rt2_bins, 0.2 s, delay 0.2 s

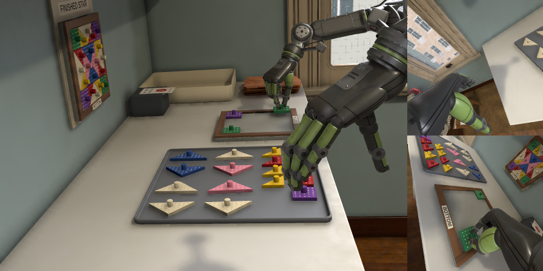R 339 -544 809, 0 0 -100, 89 45 0, 2, tips 15 34 124, 16 57 126, 7 45 66, -10 41 59, -21 40 53. L 497 315 971, 0 0 -100, -100 0 0, 96, tips 15 12 123, 21 -106 124, 4 -106 125, -13 -107 122, -28 -104 102. Base. Camera 709 846 1223, -8 -94 -33, -99 11 -8

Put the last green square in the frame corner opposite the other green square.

0 128 129 128 128 128 128 255 128 128 128 128 128 128 128 128 128 128 128 128 128 128 128 128 128 128 128 128 128 0 128 128 128 128 128 128 128 128 128 128 128 128 128 128 128 128 128 128
